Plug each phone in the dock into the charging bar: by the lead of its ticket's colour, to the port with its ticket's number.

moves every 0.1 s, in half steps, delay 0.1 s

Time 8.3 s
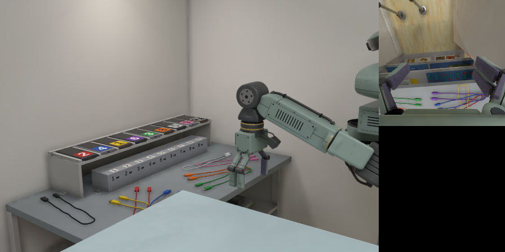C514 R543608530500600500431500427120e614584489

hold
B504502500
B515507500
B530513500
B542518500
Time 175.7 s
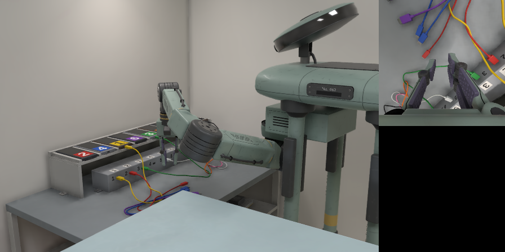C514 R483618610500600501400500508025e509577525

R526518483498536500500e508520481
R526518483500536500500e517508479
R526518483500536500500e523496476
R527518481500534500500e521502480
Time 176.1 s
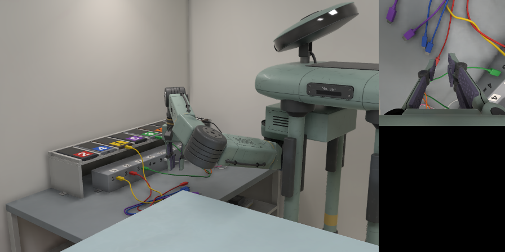C514 R489622606499600501408499539025e513580519

R526520483500534500500e514516481
R524522485500536500500
R521526488498530498500
R514528491498522498500
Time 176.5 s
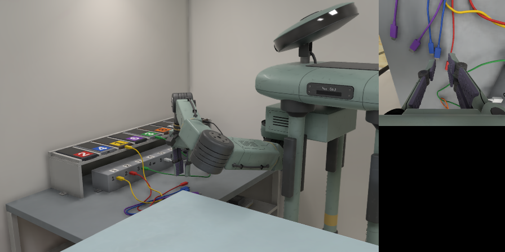C514 R495627602499600501421499561025e515585515

R507520495500512500500
R502506498
hold
hold
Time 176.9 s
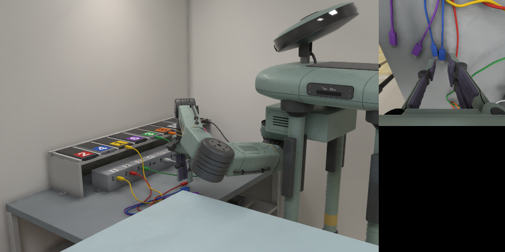C514 R496630601500600500426500567025e515587514

R500500500e502494500
Re513470497
Re525444497
Re531432498
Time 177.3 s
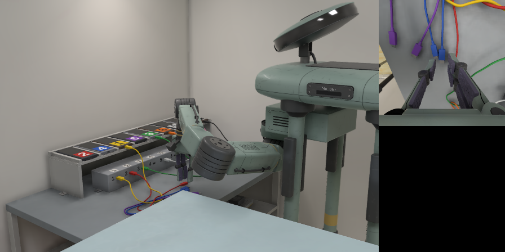C514 R496630601500600500426500567025e518580514

Re530436502
Re530438504
Re520460504
hold
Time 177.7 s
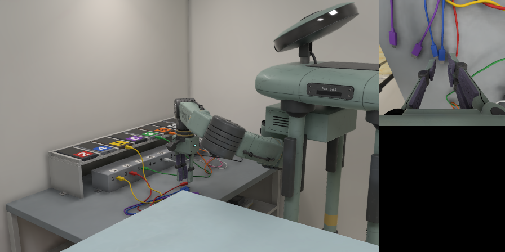C514 R496630601500600500426500567025e523570515

hold
R481502482500500500489e495538487
R464508466500502500500e494554478
R459518461
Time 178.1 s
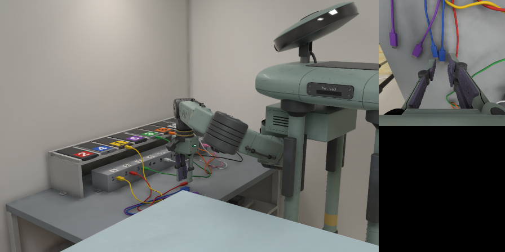C514 R494631599500600500426500567024e523574512

R466524466
R480530479
R491532492500500500524
R498520498
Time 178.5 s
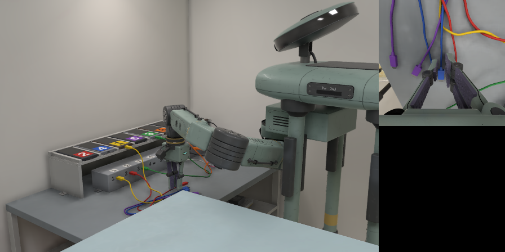C514 R488636593500600500426500568014e524580510

R502506498
hold
R504500501
R503500503
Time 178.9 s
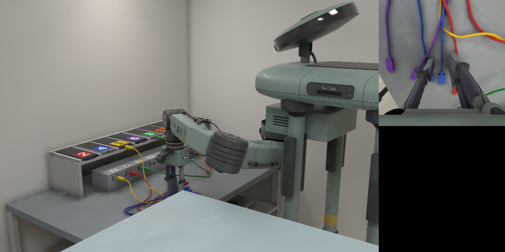C514 R488638592500600500426500568035e524580509

R505500503500500500486
R509500508
R510500512
R511500515e496486509
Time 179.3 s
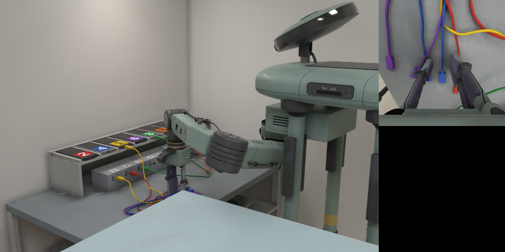C514 R489638594500600500426500568031e523580510

R513500515e496486509
R513500515e492494509
R511500515
R507500508
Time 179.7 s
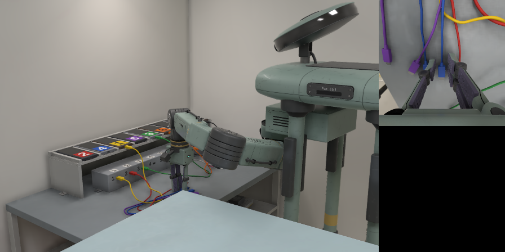C514 R492638597500600500426500568024e522578512

hold
hold
R502500500
R502500500500500500476
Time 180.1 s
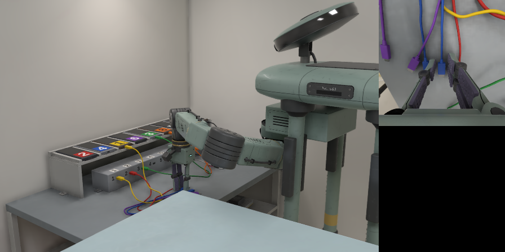C514 R493638598500600500426500568024e522578512

hold
hold
hold
hold
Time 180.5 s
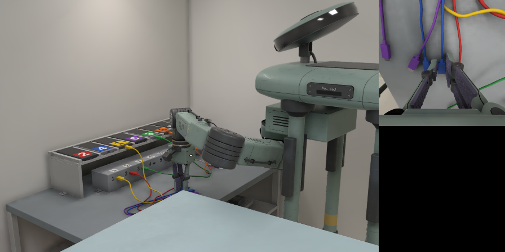C514 R493638598500600500426500568016e522578512

hold
hold
hold
R500472502
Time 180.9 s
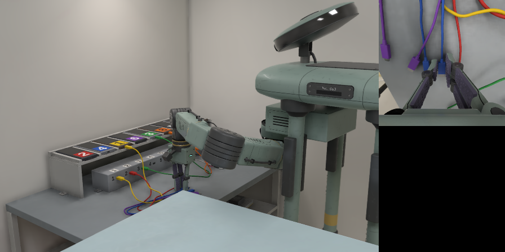C514 R493638598500600500426500568015e522578512

R500446502500494500500
R497446505500482500500
R496464511500470500500
R492472519498464500500e484488519
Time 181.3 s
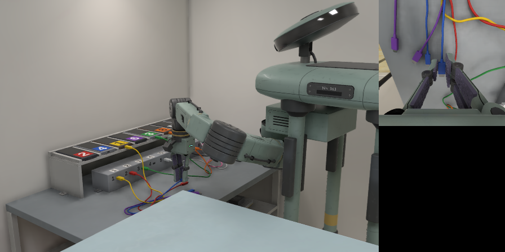C514 R493629599500600501420499560015e522574513

R489476522500462500500e477496522
R488482528500462500500
R487488530500462500500e474494527
R485492532502464500500e470510526
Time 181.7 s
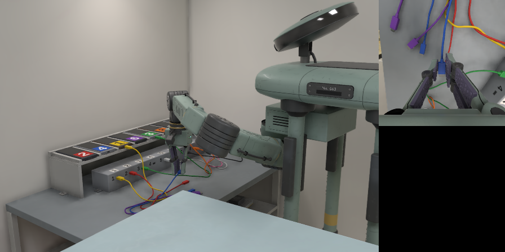C514 R490624605500600500405500532015e517571519

R485496532502464500500
R485496532502462500500
R487498532500464500500e476496528
R487498534500464500500e467512528
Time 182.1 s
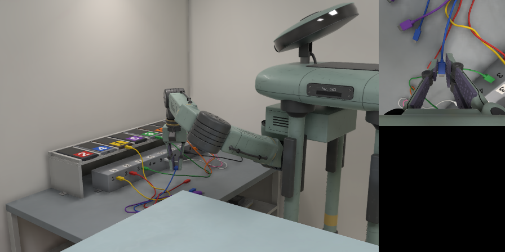C514 R487623611500600501400500508015e513570523

R485498534502462500500
R485498532502464500500e480500526
R485498532502464500500e473512529
R485498532500464500500e475508529
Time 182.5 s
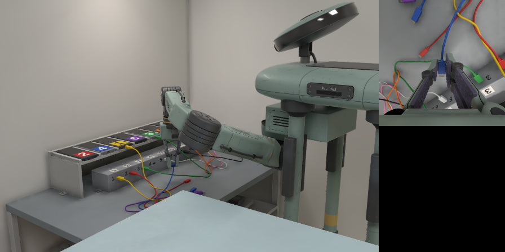C514 R484622618500600501402500480015e507571530

R485498534500462500500e483492531
R487500532500464502500e489482530
R485502532502462502500e484500529
R483502531502462500500e476518528
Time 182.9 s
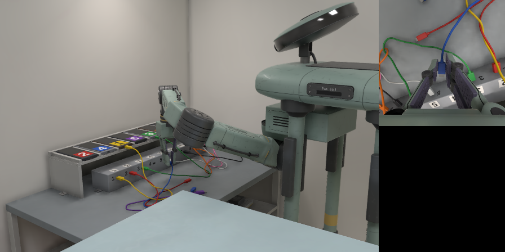C514 R481622625499600501412499453015e503571537

R483506531502464500500
R482512529502464500500
R482516525500464500500
R481520521500470502500
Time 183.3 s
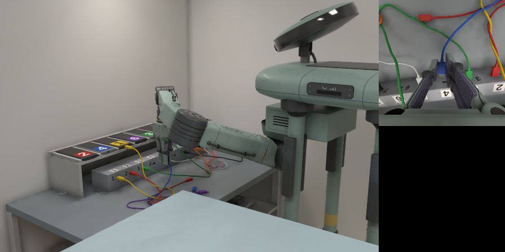C514 R476625633499600501431500428015e498572544

R482524517500478502500
R488516510502488500500
R495504503502496500500
R500500500
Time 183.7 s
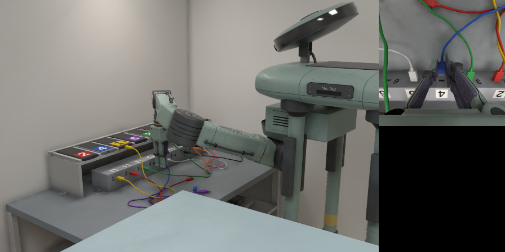C514 R473628635498600501439500421015e497573547

hold
hold
hold
R493498505
R488498510500498500500
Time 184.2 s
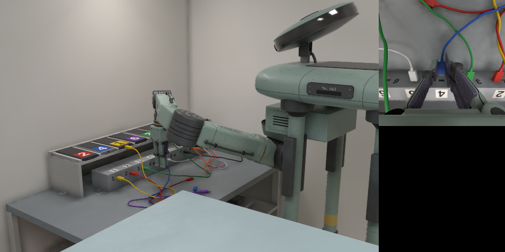C514 R473628635498600502439500421015e497573547

R487500512
R488500508
R488500508e497496512
R488500510e497496514
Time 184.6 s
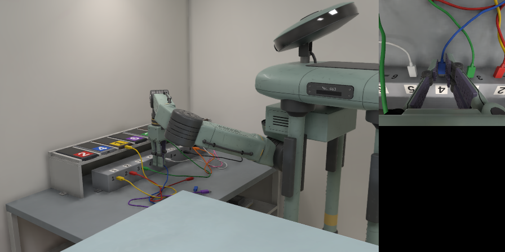C514 R471628637498600501440500420015e496573550

R485500513e495500515
R483502515e495500513
R485502513
R490502508
